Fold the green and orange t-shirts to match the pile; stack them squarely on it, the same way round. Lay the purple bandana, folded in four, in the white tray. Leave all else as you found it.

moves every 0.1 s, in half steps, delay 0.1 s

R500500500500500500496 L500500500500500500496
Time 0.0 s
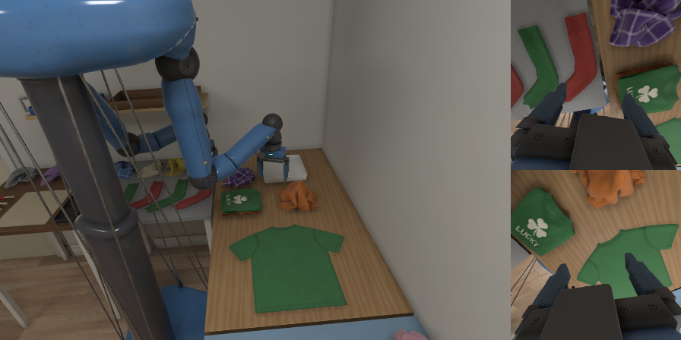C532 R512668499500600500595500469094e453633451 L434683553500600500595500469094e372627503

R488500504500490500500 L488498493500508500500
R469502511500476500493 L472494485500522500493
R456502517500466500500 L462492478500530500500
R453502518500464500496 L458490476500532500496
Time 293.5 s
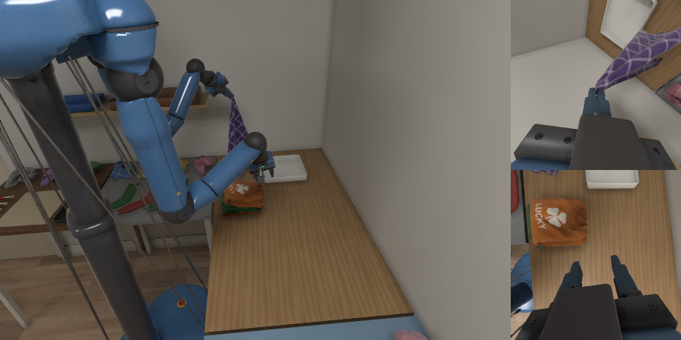C532 R504661490511586549597480514050e441631408 L469606587555566551428568490002e401626518

R504498493507498500500 L510432492502496485500
R503498495506498499500 L510436492501498487500
R504498493506498499500 L510436492502498485500
R503498492507498500500 L511440490502498485500
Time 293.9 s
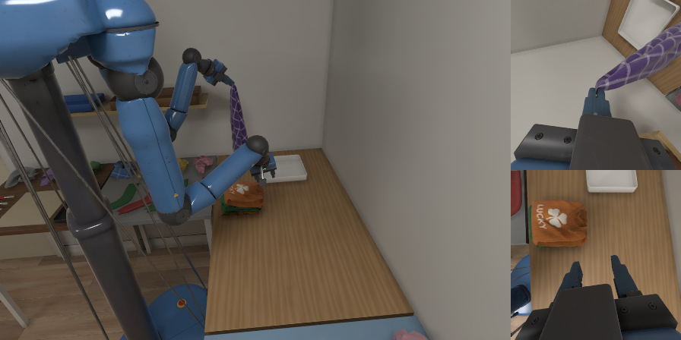C532 R504661489510584553597479515050e440631407 L471593586560560553435575489002e404624522

R503498492507498500500 L513440491501498487500
R504498490506498499500 L513442491501498487500
R504498490506498499500 L513444491504498486500
R504498493507498500500 L513448491504498486500
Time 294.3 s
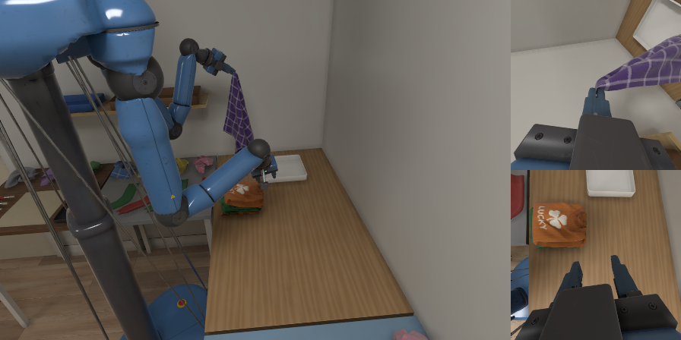C532 R505661487510582557596478515050e438631405 L474580584566552555444582489002e410620526

R504500493506498499500 L513450491502498485500
R503500492506498499500 L512452489502498485500
R503498492504498500500 L511456490503498488500
R500498496504498500500 L508474495503498492500
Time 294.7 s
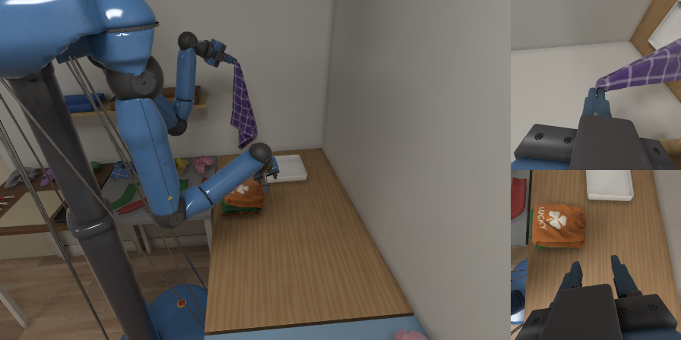C532 R506661485509578561596477516050e437631404 L477567581570542557454588491002e416617529

L504492498500500496500
hold
L497500501500500500500
hold
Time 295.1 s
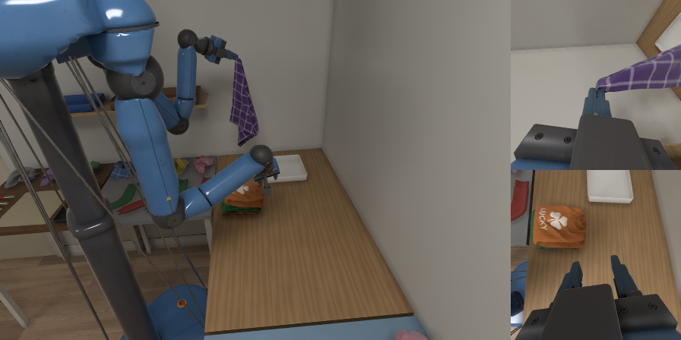C532 R506661485508578563596477516050e436631404 L478565581571540558457590491002e416617529

hold
hold
hold
hold
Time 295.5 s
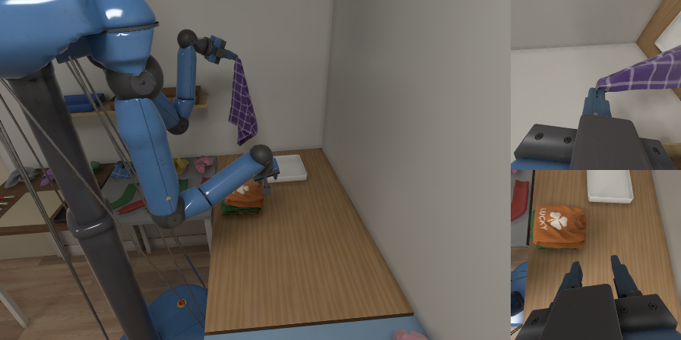C532 R506661485508578563596477516050e436631404 L478566581571540558456590491002e416617529

hold
hold
hold
hold
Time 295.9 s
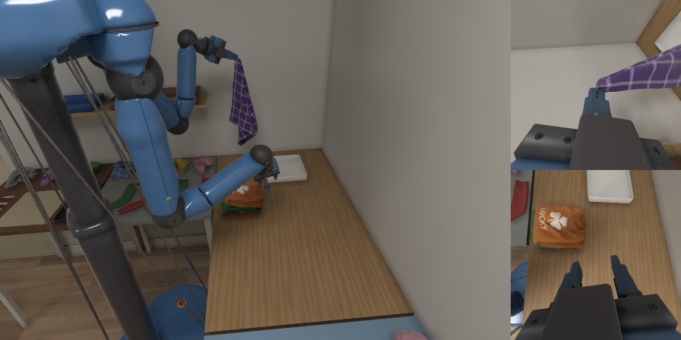C532 R506660485508578563596477516050e436631404 L478566581571540558456590491002e416617529

hold
hold
hold
hold
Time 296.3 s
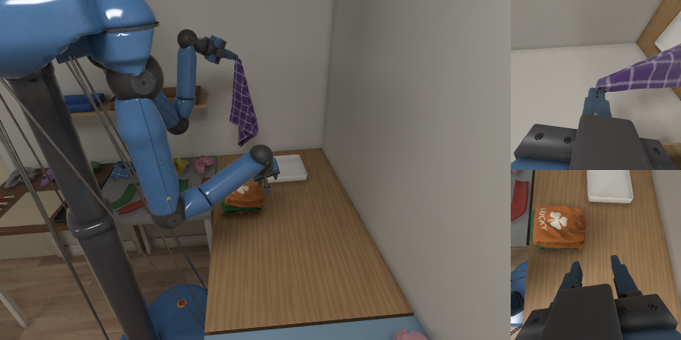C532 R506660485508578563596477516050e436631404 L478566581571540558456590491002e416617529

hold
hold
hold
hold
